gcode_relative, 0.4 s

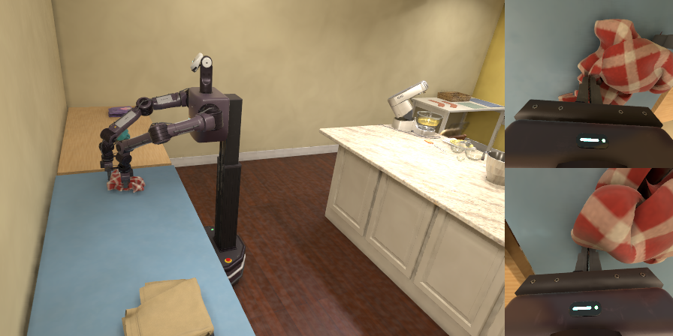R 611 -129 813, 0 0 -100, 0 100 0, 2. L 531 21 830, 0 -27 -96, 0 -96 27, 2. Base. Camera 615 1943 1846, -38 -82 -42, -92 38 8

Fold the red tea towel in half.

T1 G91 G1 X6.8 Y-18.5 Z27.4 A2.9 B-4.4 C-0.3 S0.0
T2 G91 G1 X-0.1 Y10.0 Z34.3 A-0.3 B-1.0 C0.5 S1.4
